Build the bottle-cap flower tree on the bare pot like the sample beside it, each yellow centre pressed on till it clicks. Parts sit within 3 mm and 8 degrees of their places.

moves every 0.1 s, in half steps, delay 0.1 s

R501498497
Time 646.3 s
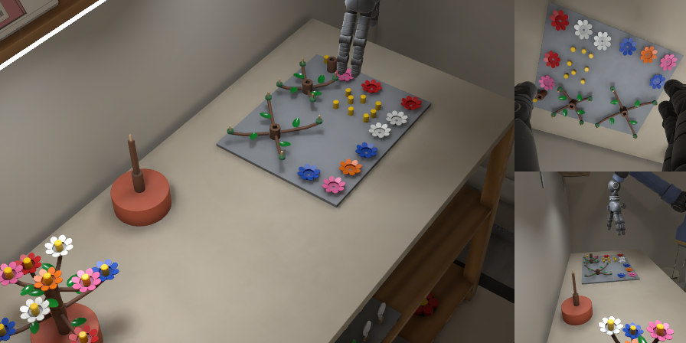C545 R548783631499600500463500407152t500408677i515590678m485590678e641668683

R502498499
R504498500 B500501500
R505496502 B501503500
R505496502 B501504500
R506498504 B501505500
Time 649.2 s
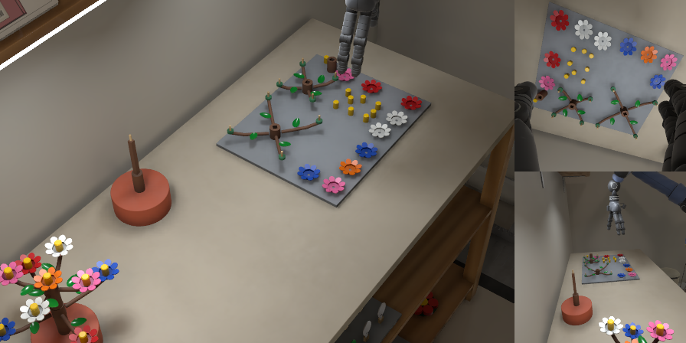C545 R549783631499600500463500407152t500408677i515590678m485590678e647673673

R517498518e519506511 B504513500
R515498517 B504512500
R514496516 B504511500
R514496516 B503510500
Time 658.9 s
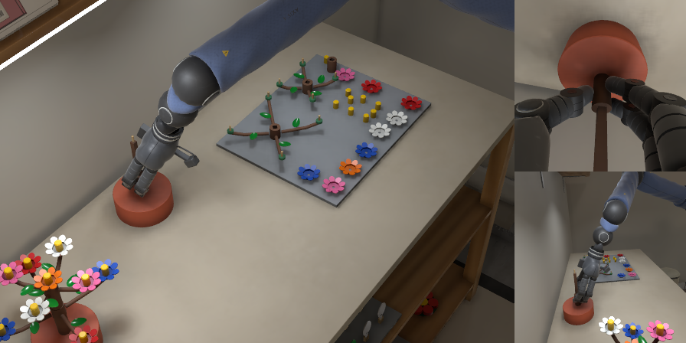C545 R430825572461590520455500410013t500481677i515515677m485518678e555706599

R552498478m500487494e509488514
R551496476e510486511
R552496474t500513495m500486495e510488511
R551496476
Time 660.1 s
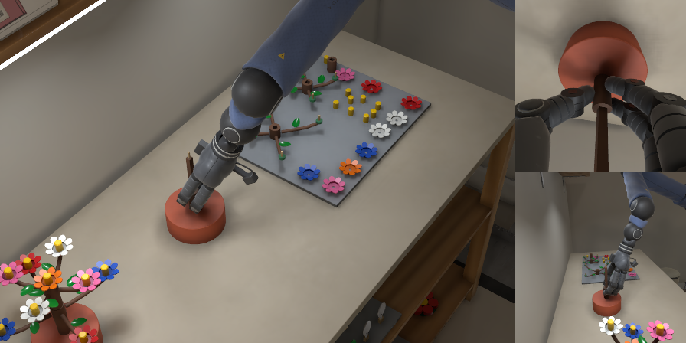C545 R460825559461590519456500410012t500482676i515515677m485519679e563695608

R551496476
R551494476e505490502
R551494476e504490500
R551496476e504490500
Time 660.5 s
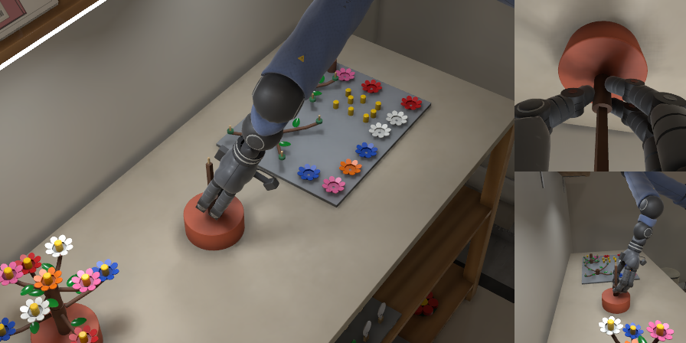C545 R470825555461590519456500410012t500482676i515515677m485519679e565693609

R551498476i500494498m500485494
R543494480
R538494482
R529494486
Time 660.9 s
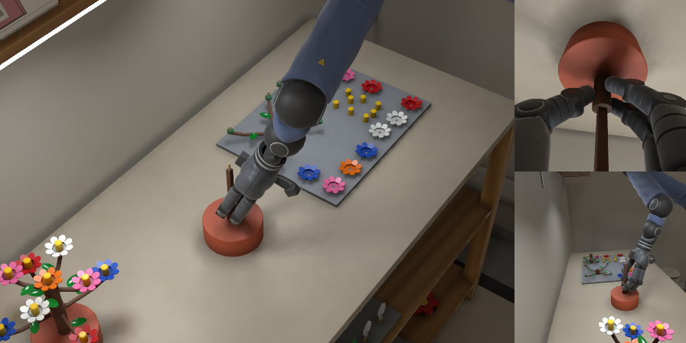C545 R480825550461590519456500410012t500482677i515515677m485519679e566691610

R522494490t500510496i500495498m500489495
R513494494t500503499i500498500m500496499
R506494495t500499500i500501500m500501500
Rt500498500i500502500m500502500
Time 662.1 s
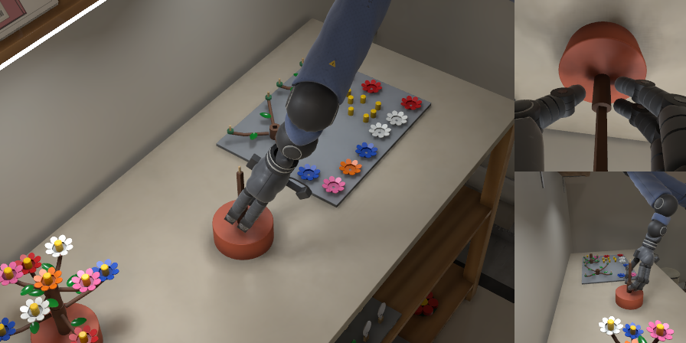C545 R484824548461590519456500410035t500470677i515528678m485529678e566690610

R524492486
R534486482e504488494
R539482479e506482493
R535482481
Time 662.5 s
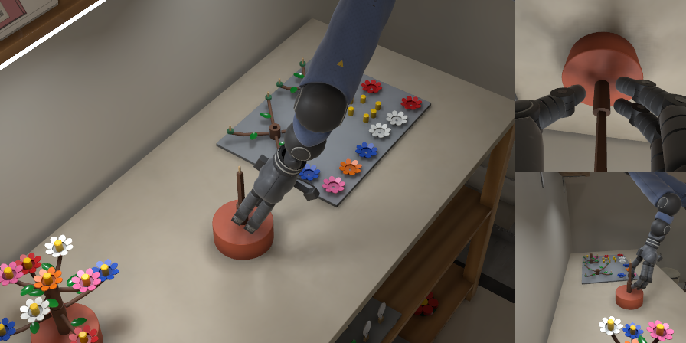C545 R489823546461590519456500410036t500470676i515528678m485529678e567688609

R526482485
hold
R503496496
R501498497
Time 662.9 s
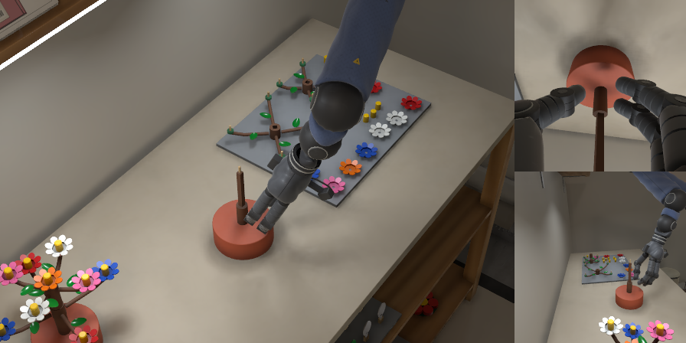C545 R494820543461590519456500410036t500470676i515528678m485529678e568685608

hold
R504494498t500503500i500497500m500496500
R507484501t500503499m500497499
R512472507t500503500m500497500
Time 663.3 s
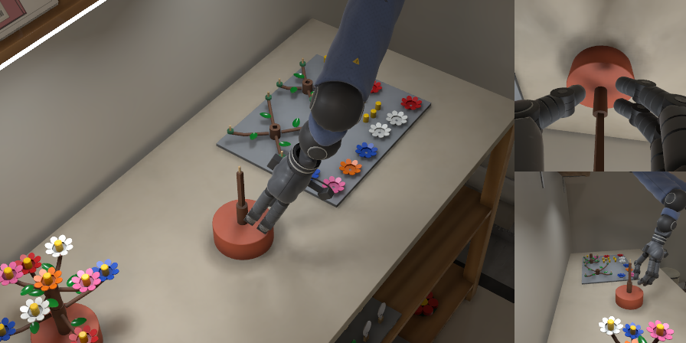C545 R495820543461590519456500410035t500470676i515528678m485529678e568685608

R525462530499498498500t500504499i500497499m500496499
R534458555497496493500t500499500i500499500m500500501e554476568
R529460581494492487500t500499500i500501500m500500501e570484593
R522468598492486484500t500499501i500501501m500501501e576502606
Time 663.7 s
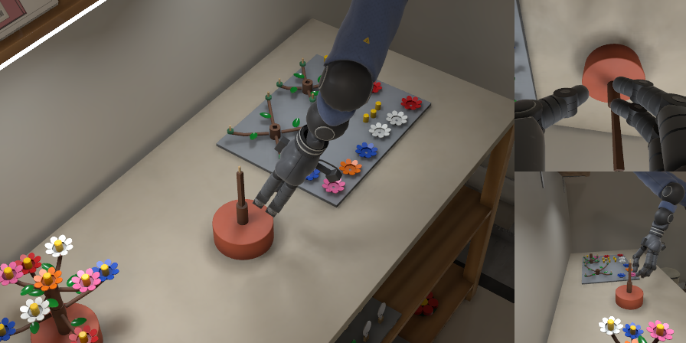C545 R500813550463591517457500410027t500474676i515525678m485525678e576680617

R510478606491486480500m500500499e572512601
R504484607492486479500m500500499e565514587
R497486607492484479500e555518569
R496490605492486479500e543518555
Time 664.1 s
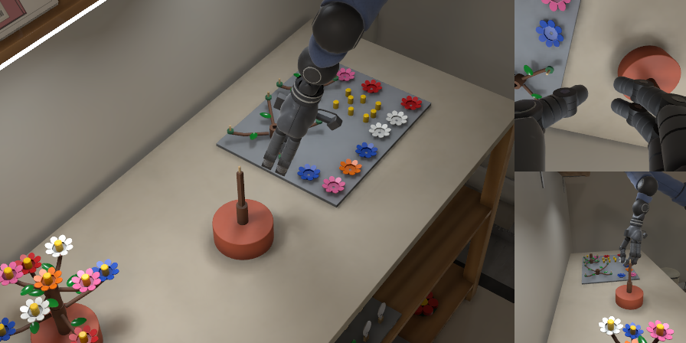C545 R503808573474596508467499406029t500473677i515526678m485525678e592680638

R494492609494486478500e532514540
R493496607495486480500e519514526
R490500606496486482500e506532526
R490504606498488481500e497544526
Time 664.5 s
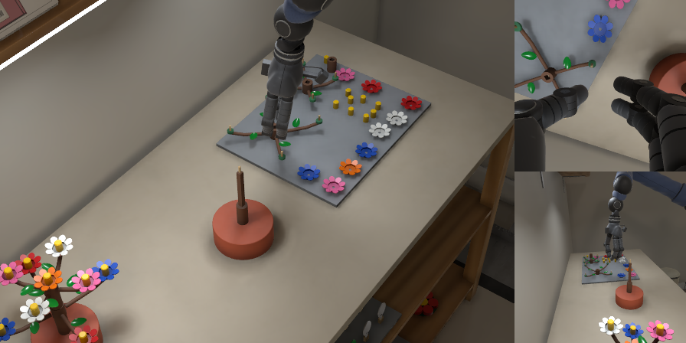C545 R502807597489599500478498403030t500473677i515526678m485526678e601683648

R492510596499492487500
R493512585501496493500
R499512558
R501512535
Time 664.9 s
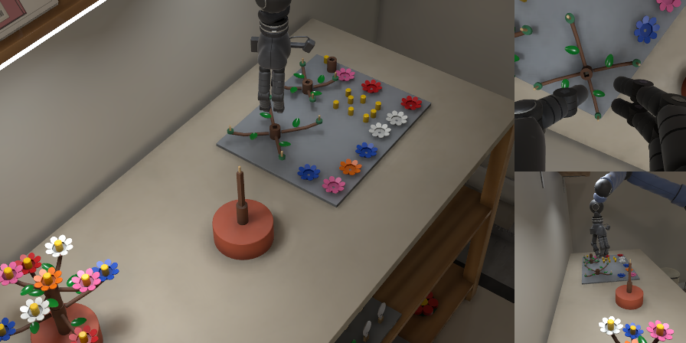C545 R501810620499600497484497401030t500473677i515526678m485526678e602690653

R502506514
R501500502
hold
hold
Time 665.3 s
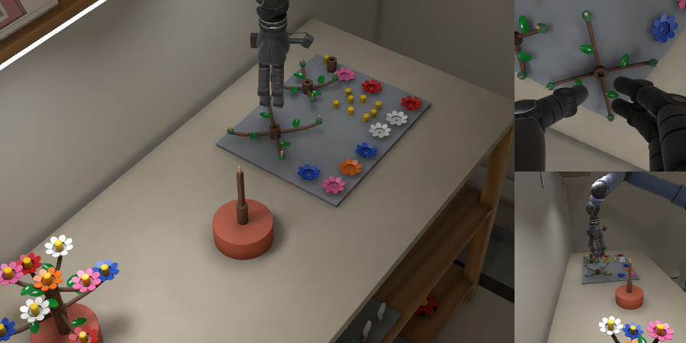C545 R501812625500600498484498401030t500473677i515526678m485526678e602691654

hold
hold
R501510497
R501526497
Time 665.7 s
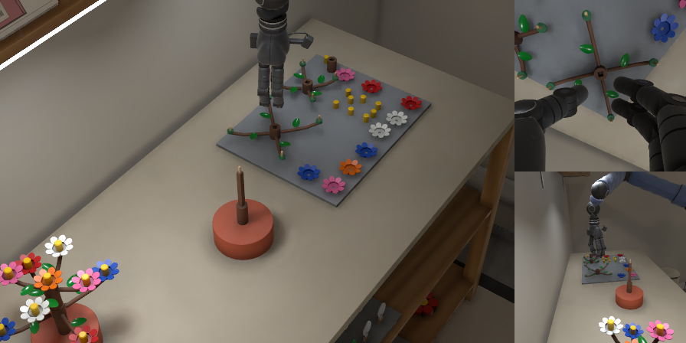C545 R501812625500600498484498401030t500473677i515526678m485526678e602691654

R502548499e487530506
R502566499500498500500e484552514
R501572497e483572521
R501566497
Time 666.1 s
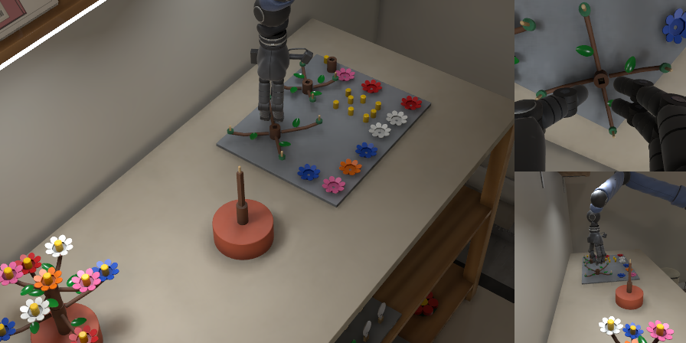C545 R501824625500600498485498401030t500473677i515526678m485526678e600698655

R503548496
R502526495
R503514496
R501508497
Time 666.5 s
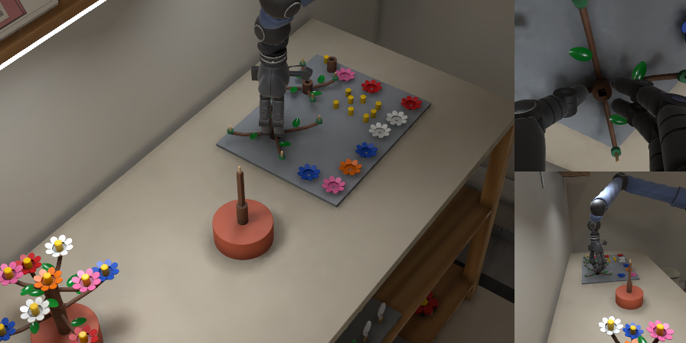C545 R501834625500600498485498401030t500473677i515526678m485526678e598707658

hold
hold
Rt500505500i500495500m500496500
Ri500494500
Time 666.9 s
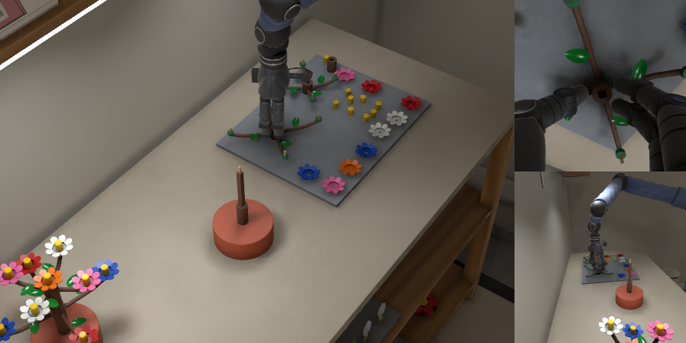C545 R501835625500600498485498401029t500473677i515526678m485526678e597708658

Rt500505500i500494500m500496500
Rt500505500i500494500m500495500
Rt500505500i500494500
Rt500501499i500498499m500496500
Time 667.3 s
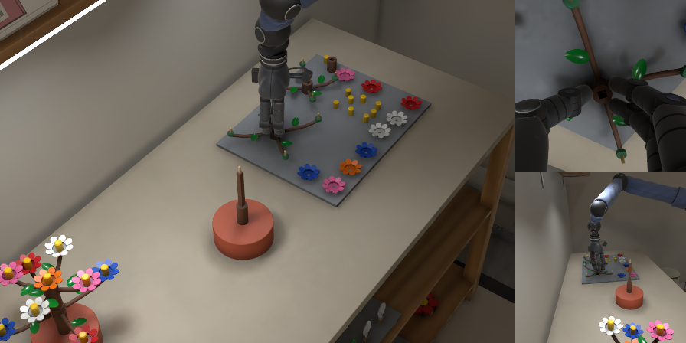C545 R501835625500600498485498401018t500479677i515519679m485521678e597708658

R501498497t500500499m500495500
Rt500504499i500496499m500499500
Rt500508498i500494498m500498499
hold
R502496499
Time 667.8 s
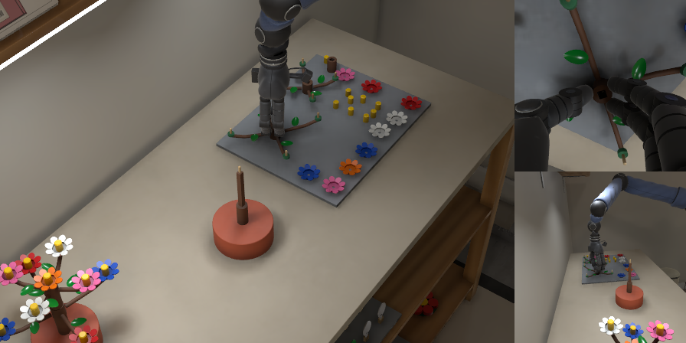C545 R501835625500600498485498401015t500480677i515518679m485519678e597708658

R501488497t500506498m500497499
R501480497i500494498
R501472497
R501468497
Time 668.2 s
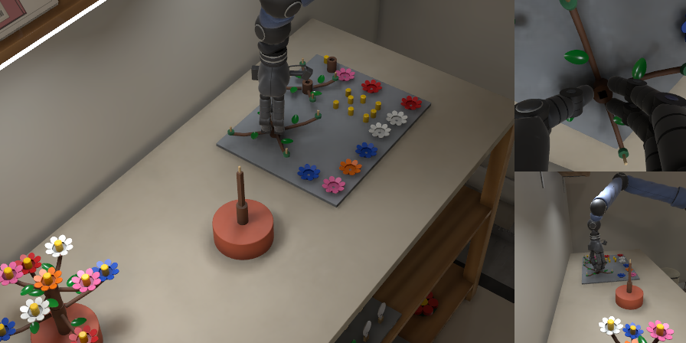C545 R501833625500600498485498401015t500480677i515518679m485519678e598707658

R501468497
R501468497
R502480499
hold
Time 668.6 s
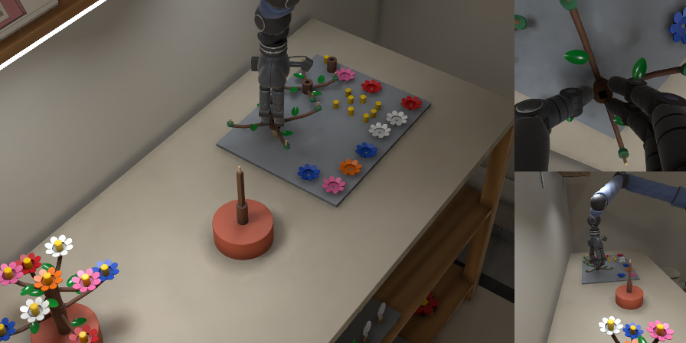C545 R501827625500600498485498401015t500480677i515518679m485519678e599704658

R501498497
hold
hold
hold
R501482497e501492497
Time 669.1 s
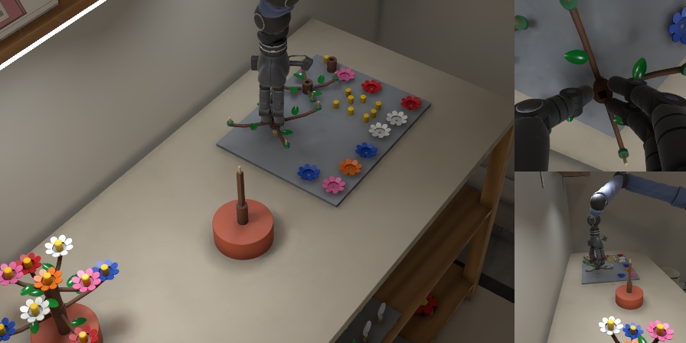C545 R501827625500600498485498401015t500480677i515518679m485519678e599704658

R499466494e502484495
R497446484500498500500e499476489
R494430472500494500500e496468482
R488422455500486500500e488460470
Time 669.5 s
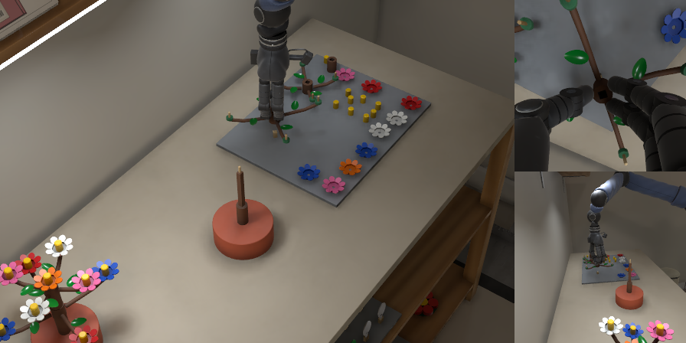C545 R500820624500600498486498401015t500480677i515518679m485519678e600699656

R484420441500480500500e482458462
R480424430500478500500e474460455
R480430423500476500500e469460448
R478436420500474500500
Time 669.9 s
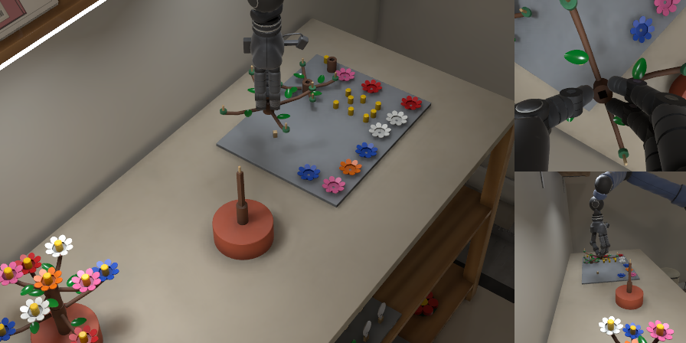C545 R497804612499600498499498400015t500480677i515518679m485519678e597689649

R476440416499474498500
R475444414499476498500
R474446411500476500500
R475452410500474500500e465472435
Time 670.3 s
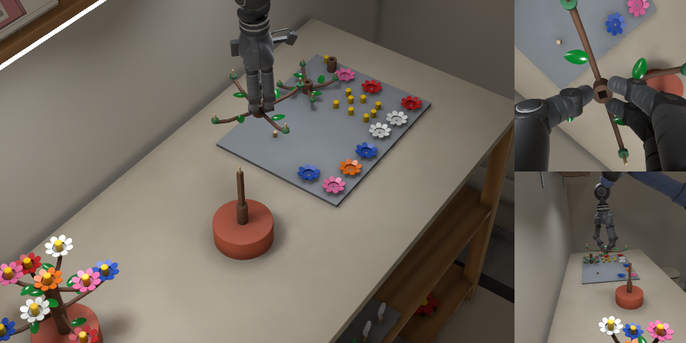C545 R491791594500600498518498402015t500480677i515518679m485519678e590681636

R474456408500474500500e465472430
R474460406500474500500e462478429
R473464404500476500500e462484427
R471470405500478500500e463488427
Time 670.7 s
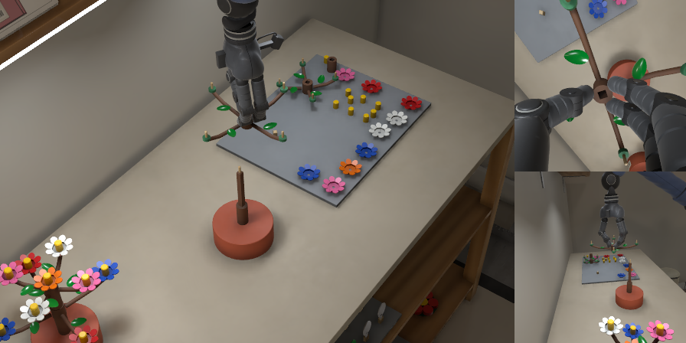C545 R485781574501600498538498407015t500480677i515518679m485519678e583674621

R472476403500480500500e462494425
R475486410500488500500e465502435
R479496422501494502500e467508445
R484506443e474512464
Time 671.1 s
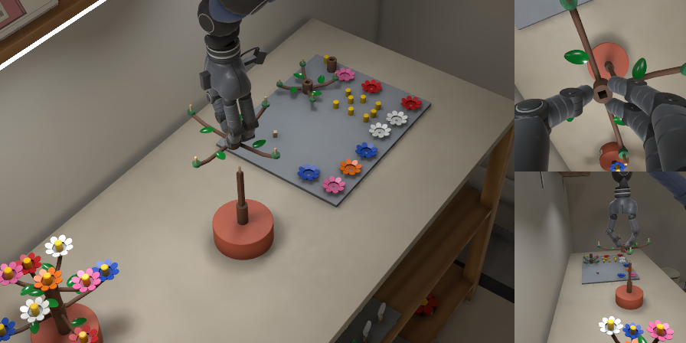C545 R478777554502600499550498413015t500480677i515518679m485519678e575672604

R493510466498500501500e482514480
R497506484e490512494
Rm500496498e493508499
hold
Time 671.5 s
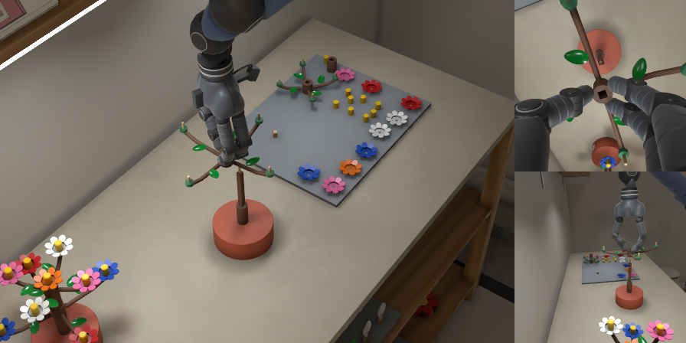C545 R476778545501600498551498414015t500480677i515518679m485519678e571673599

hold
hold
hold
R511500506
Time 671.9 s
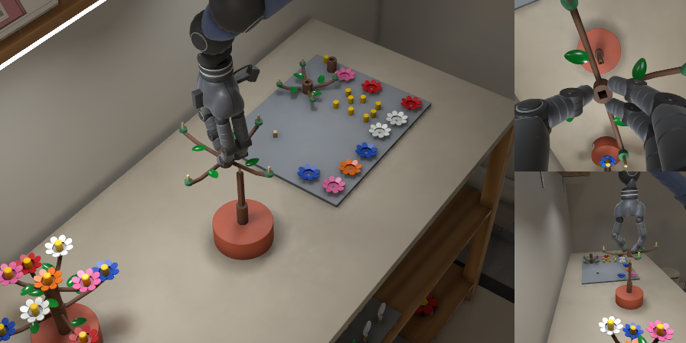C545 R476778545501600498551498414015t500480677i515518679m485518677e571673599

R523504511502500499500
R529510515504502498500
R529518515
R519530509502502499500
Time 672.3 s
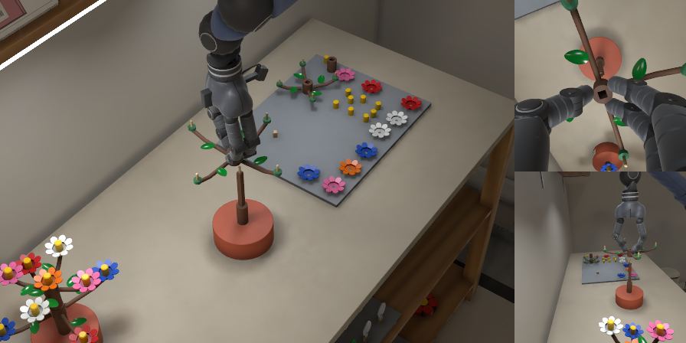C545 R480781548502600500550499413015t500480677i515518679m485518677e573673602

R508536503
R502528499
R501516497
R503510496
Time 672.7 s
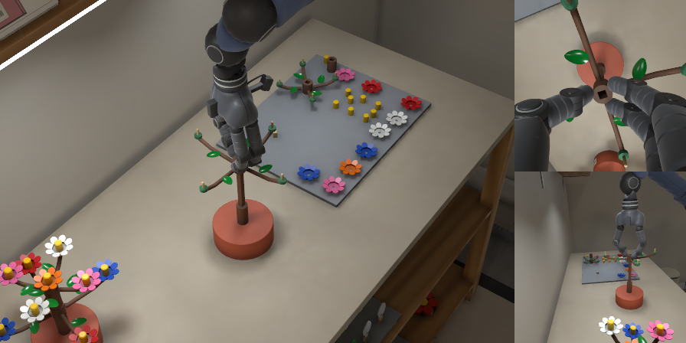C545 R482787549502600500549499413015t500480677i515518679m485518677e572676606

R503508496
R501508497
R501506497
hold
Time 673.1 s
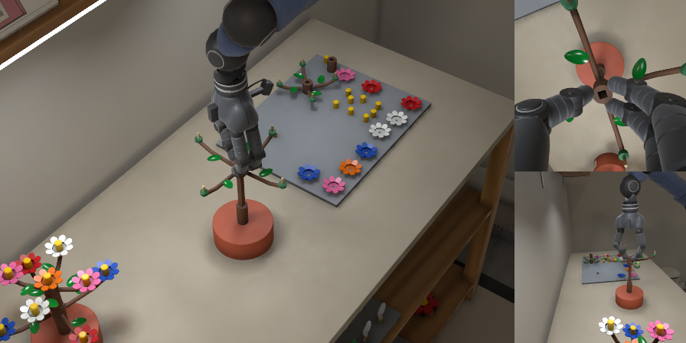C545 R482790549502600500549499413015t500480677i515518679m485518677e572678607

hold
hold
R502510499t500505498i500495499m500497499
R501526497t500504499
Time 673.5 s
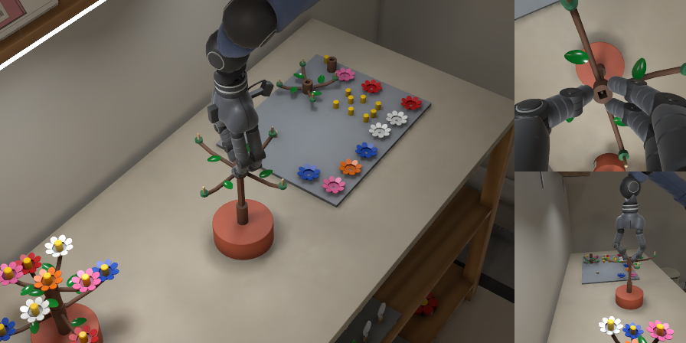C545 R482790549502600500549499413015t500480677i515518679m485518677e571678607

R501542497m500498499
R501550497e482530500
R501552497i500496499e484528499
R502552499m500498500
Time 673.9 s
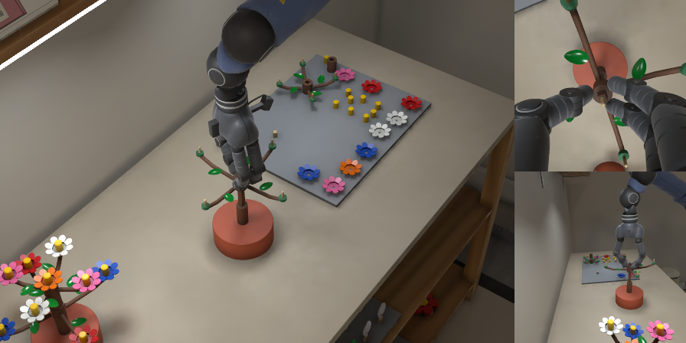C545 R482801549502600500549499413015t500480677i515518679m485519677e569683607

R501548497
R501540497
R501526497
R504514498t500503499i500497499m500498499
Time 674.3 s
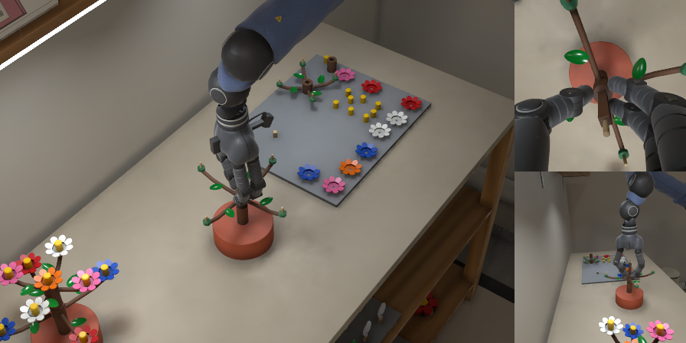C545 R482811549502600500549499413016t500480677i515519679m485519678e566689609

R504504498t500501500i500499500m500499500
Rt500499500i500501500m500501500
R501498497t500498500i500502500m500503500
Rt500497500i500504500m500504500
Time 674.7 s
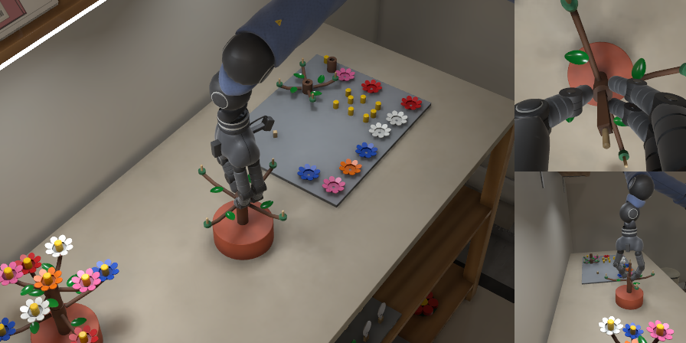C545 R482812549502600500549499413017t500479677i515519679m485520678e566690609

Rt500496500i500505500m500505500
Rt500494499i500507499m500506500
Rt500496499i500504499m500503500
hold
